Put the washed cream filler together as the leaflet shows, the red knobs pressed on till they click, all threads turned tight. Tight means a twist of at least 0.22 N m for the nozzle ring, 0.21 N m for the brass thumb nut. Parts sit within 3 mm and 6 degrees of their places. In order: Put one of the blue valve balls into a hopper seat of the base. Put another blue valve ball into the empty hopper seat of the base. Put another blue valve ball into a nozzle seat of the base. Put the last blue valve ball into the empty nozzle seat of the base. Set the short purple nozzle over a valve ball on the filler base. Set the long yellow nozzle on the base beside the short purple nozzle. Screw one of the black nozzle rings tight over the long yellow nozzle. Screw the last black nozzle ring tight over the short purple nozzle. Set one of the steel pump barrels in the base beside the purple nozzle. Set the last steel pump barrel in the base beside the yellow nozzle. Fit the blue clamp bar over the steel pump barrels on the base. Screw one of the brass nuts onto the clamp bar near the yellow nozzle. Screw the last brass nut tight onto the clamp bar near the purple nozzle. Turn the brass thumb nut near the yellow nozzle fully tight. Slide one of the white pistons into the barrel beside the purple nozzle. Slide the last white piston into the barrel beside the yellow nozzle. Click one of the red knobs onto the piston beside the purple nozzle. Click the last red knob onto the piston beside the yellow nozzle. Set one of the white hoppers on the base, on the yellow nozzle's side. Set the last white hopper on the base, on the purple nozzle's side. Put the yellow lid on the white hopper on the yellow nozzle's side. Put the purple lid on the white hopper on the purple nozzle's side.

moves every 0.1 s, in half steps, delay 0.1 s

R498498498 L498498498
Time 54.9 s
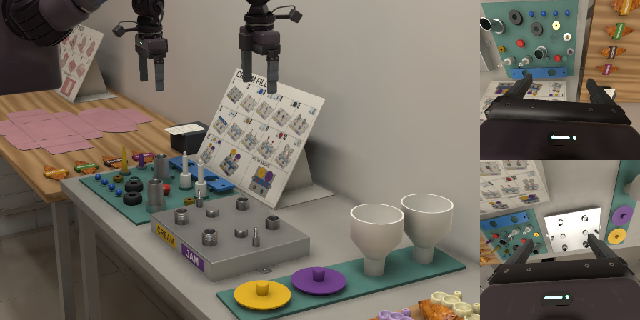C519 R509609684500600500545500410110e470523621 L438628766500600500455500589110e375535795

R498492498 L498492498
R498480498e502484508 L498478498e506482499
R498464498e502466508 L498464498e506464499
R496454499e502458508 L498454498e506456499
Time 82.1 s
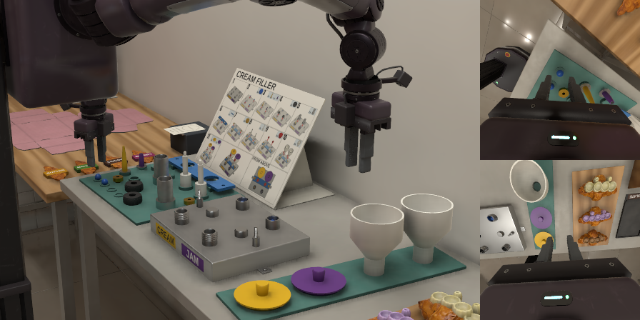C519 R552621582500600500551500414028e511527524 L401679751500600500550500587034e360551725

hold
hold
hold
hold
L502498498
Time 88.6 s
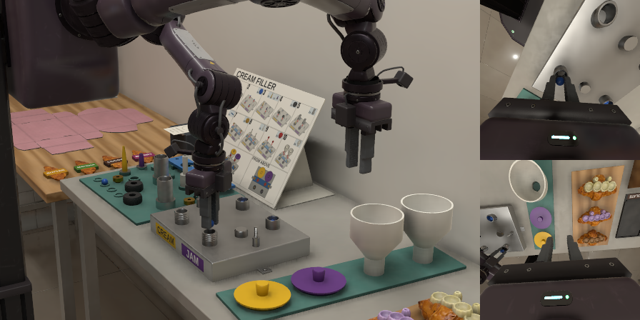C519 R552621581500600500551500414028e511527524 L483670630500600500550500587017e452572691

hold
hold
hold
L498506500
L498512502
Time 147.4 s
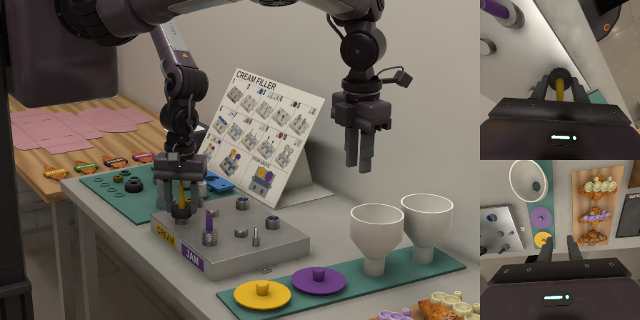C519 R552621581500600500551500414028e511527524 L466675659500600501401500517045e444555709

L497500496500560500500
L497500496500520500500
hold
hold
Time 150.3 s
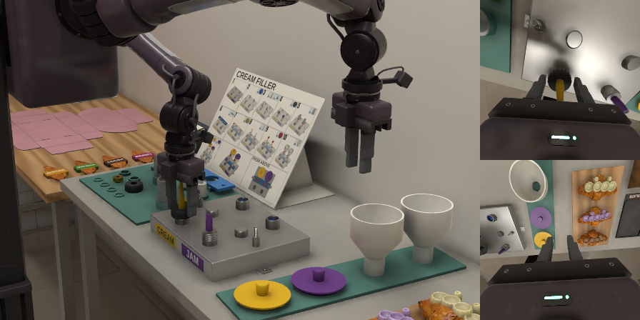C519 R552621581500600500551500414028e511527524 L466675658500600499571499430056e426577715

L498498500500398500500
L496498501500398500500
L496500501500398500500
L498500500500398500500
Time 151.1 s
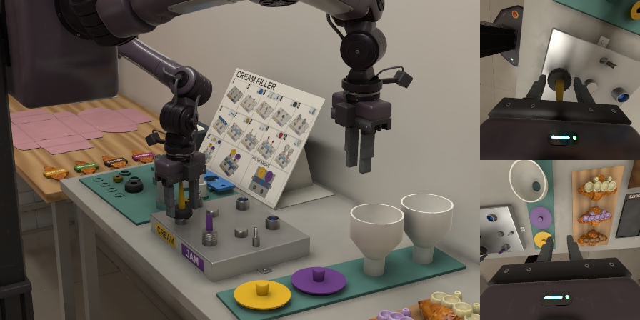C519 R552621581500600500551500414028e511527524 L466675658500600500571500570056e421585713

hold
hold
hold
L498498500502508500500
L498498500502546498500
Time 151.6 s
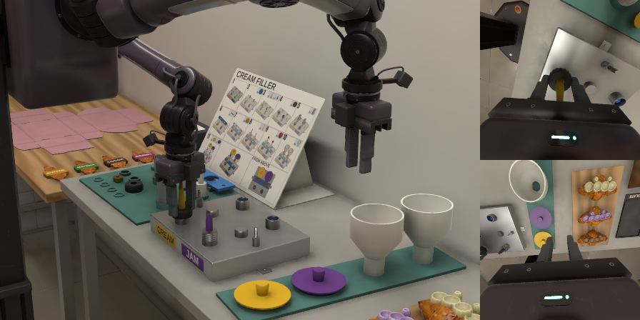C519 R552621581500600500551500414028e511528524 L466675658500600500565500576045e421585714

L498498500500586498500
L498500500500602500500
L498500500500606500500e521474504
L498500500500608500500
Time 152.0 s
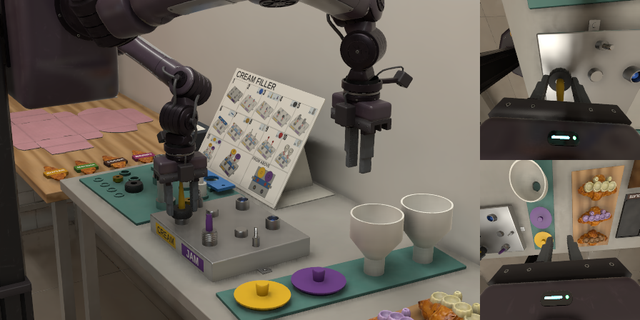C519 R552621581500600500551500414028e511528524 L466675658500600500595500532045e423582714

L498500500500608500500
L498500500500606498500
L500500500500606498500e522472499
L500500500500606500500
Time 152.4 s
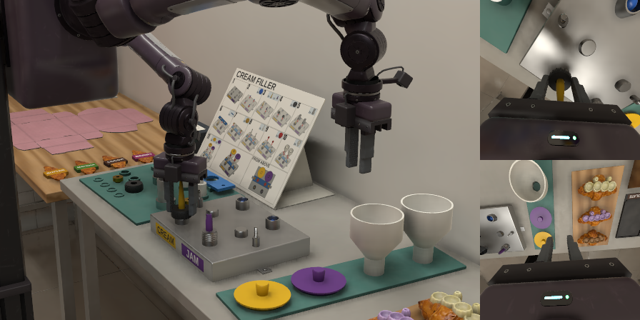C519 R552621581500600500551500414028e511527524 L465675658500600500588500452045e427576715

L500500500500606500500
L500500500500606498500
L500500500500608498500
L500500500500608500500e527468492
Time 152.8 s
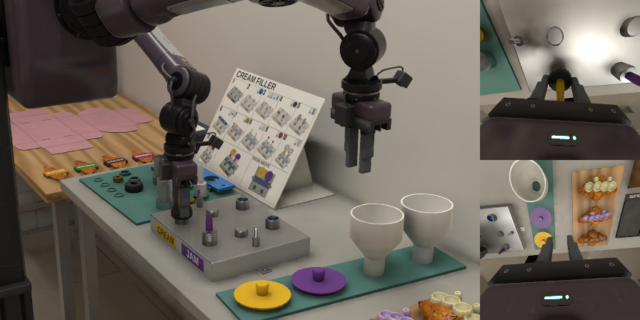C519 R552621581500600500551500414028e511527524 L465675658500600500524500403045e432570715

L500500500500606500500
L500500498500606498500
L500500498500606498500
L500500498500606500500
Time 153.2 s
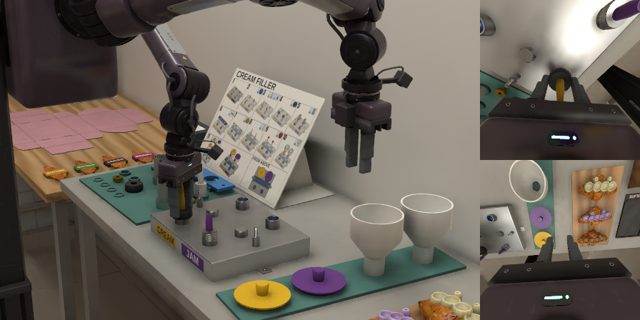C519 R552621581500600500551500414028e511527524 L465675659499600500445500417045e437564713

L500500498500600500500
L498500500500562500500
hold
hold
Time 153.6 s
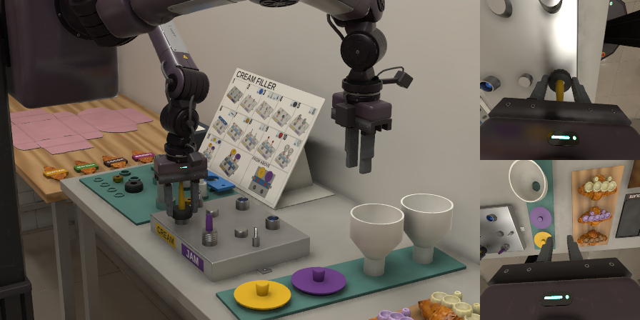C519 R552622581500600500551500414028e511527524 L466675658499600501406500467046e442558710

L498498502
L498498502500504500510
hold
hold
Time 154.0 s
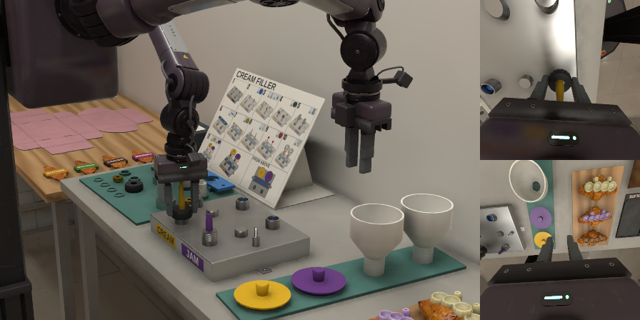C519 R552621581500600500551500414028e511527524 L466675658499600500405499469046e442558710

hold
hold
hold
L496498501
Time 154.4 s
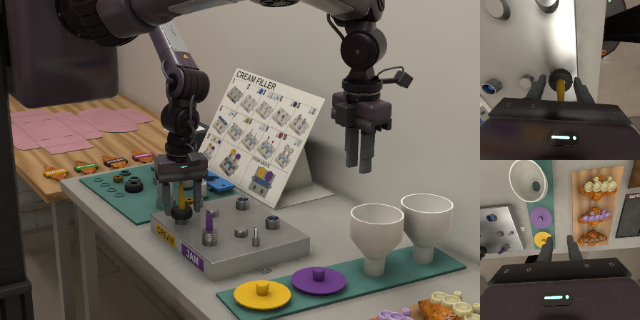C519 R552621581500600500551500414028e511527524 L466675658499600500405499470056e442558710

L495482503
L490466510500496498504
L480458533500486500500
L469460558500476500500
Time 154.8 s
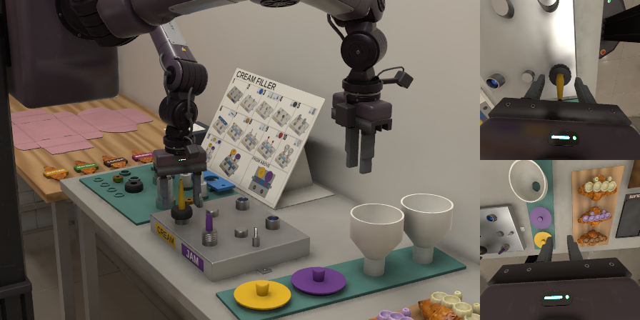C519 R552622581500600500551500414028e511527524 L465670660500600500405500467060e440555712

L457474576498458500500e416486558
L449490590498442500500e390510560
L450500592500434500500e390510550
L451502590502428500500e399502535
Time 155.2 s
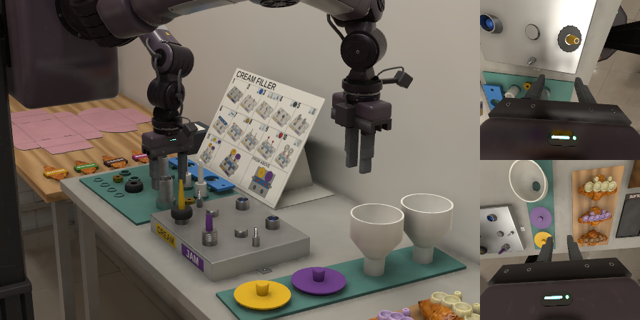C519 R552621581500600500551500414028e511527524 L457665675499600499419499441060e422552725

L454502585502424500500
L458504580500424500500
L457504578500426500500
L456502581500426500500
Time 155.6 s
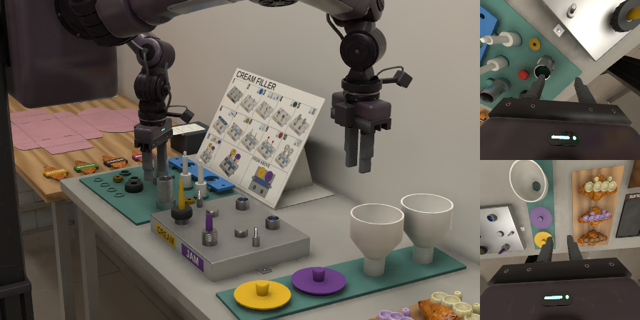C519 R552621581500600500551500414028e511527524 L446666697500600499471499404060e399552731

L454502585500424500500
L453506589502426500500
L453512589502434500500
L455518587500444500500
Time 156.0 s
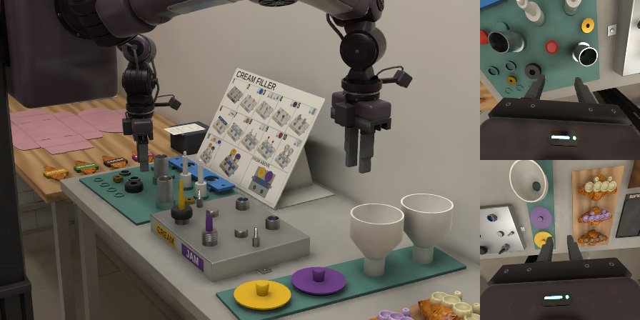C519 R552621581500600500551500414028e511527524 L437667714500600500522500402060e380552731

L460530572500460500500
L470540553500476500500
L482538530500488502500
L492530512
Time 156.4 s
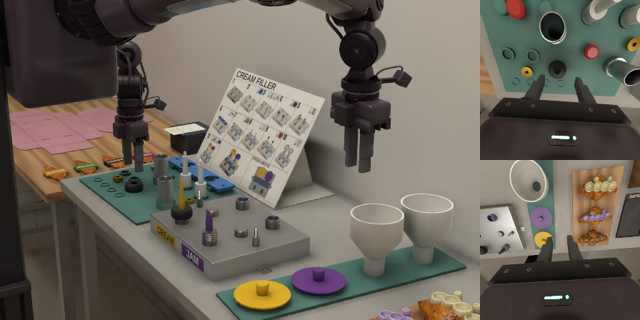C519 R552621582500600500551500414028e511527524 L428675731500600499553499415060e374553730

L498516500
hold
L498498498
hold
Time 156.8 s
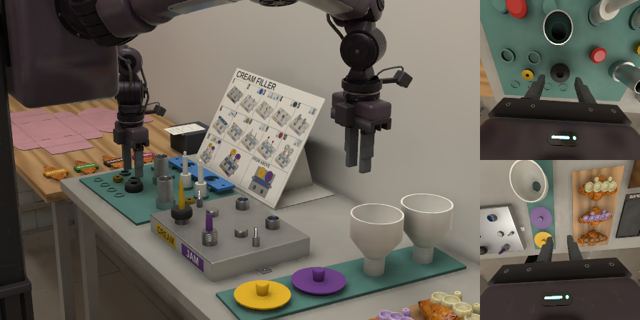C519 R552621582500600500551500414028e511527524 L428678732499600499554500416060e376554730

L498500498
L500512498
L500524498
L500530498
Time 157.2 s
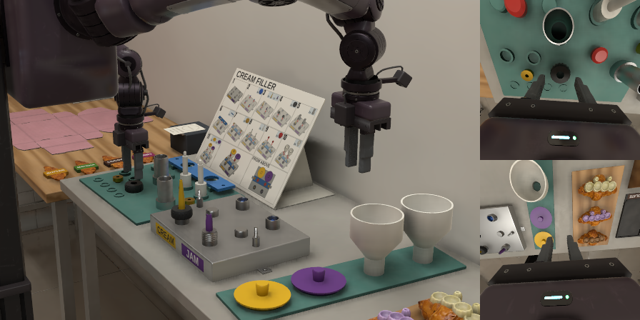C519 R552621582500600500551500414028e511527524 L428680732500600500554500416060e377555730

L500532498502500498500
L500528500
L498520498500500500460
L498510498500500500460
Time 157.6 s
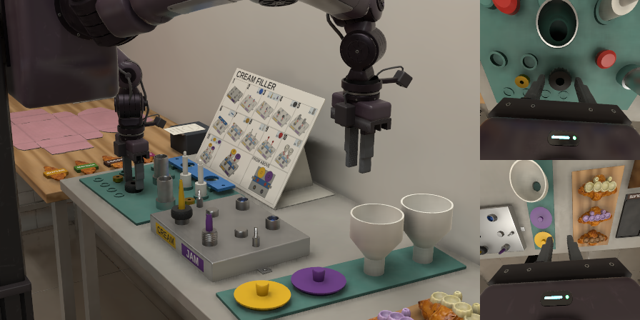C519 R552621582500600500551500414028e511527524 L428687732500600500554500416060e381558730

L500502498500500500460
L500498500500500500460
L500498500500500500490
L500498498500500500490
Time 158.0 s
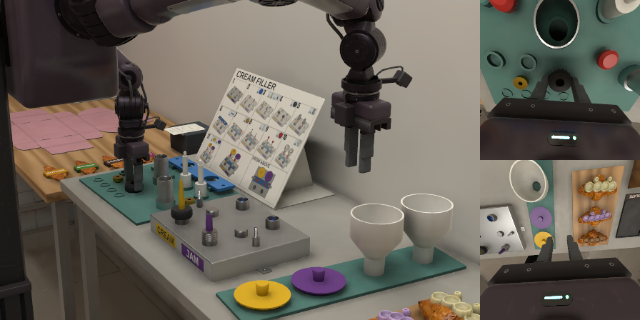C519 R552621582500600500551500414028e511527524 L428688732500600500554500416046e382559730

L498494498500500500490
L498480498
L500464498
L502444491500498500500
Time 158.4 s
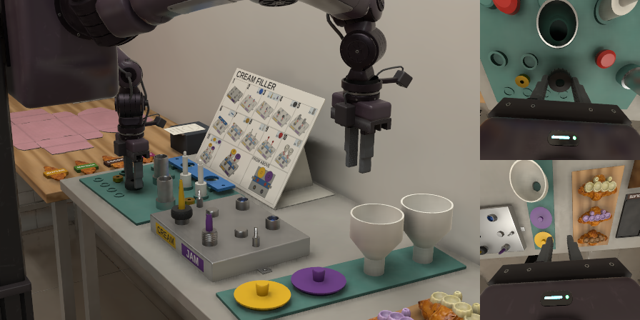C519 R552621582500600500551500414028e511527524 L428685732500600500554500416046e381558730

L505428483500496500500
L517422464500488500500
L527426445500478500500
L535438431500468500500
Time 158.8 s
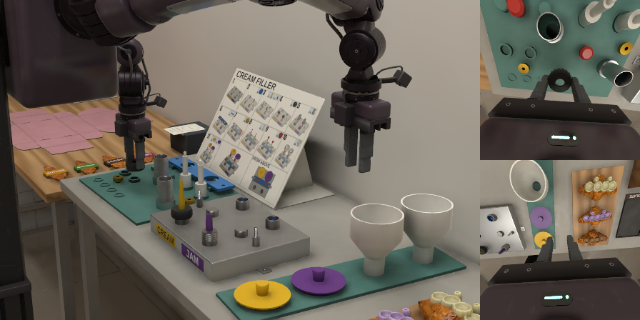C519 R551621582500600500551500414028e511527524 L431670726501600500560499420046e373553730

L541452422500460500500
L544462417500450500500e551500510
L544470415500442500500e569502508
L543474413500434500500
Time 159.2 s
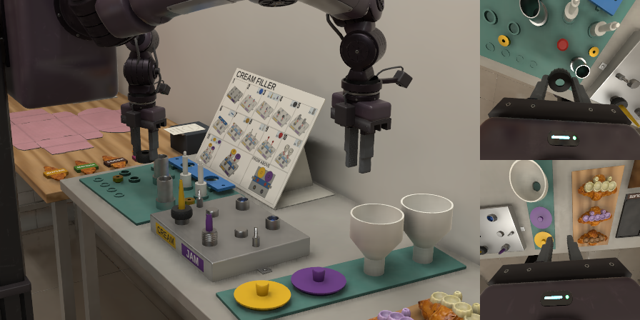C519 R552621582500600500551500414028e511528524 L441659709501600500583500444046e378552731

L543476413498428500500
L542476416498428500500
L542478418500426500500
L541478420500426500500
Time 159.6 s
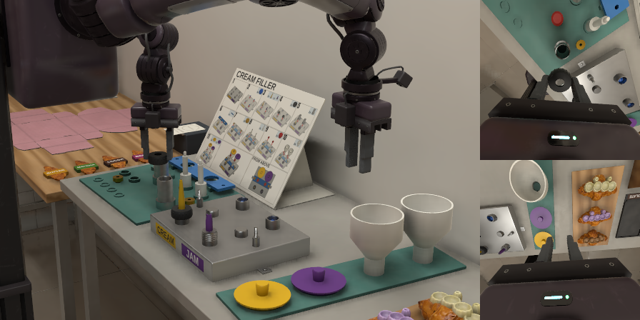C519 R552621581500600500551500414028e511527524 L451654690500600500600500494046e394554731

L541478420500426500500e590506483
L541478420500426500500e603484474
L539478420500426500500e605472466
L540478418498426500500e603464456
